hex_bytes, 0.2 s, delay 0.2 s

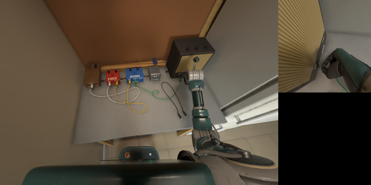R 317 620 503, -40 71 58, 90 43 10, 0, tips 13 42 122, 17 50 123, 7 45 63, -10 43 56, -22 42 51. Base. Head -1 59. Camera 669, 0 86 51, 100 0 0

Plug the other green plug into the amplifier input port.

800800800800800800FE880080080080080080080A7F77ED7FB8167CF7F58117D3800800800800800
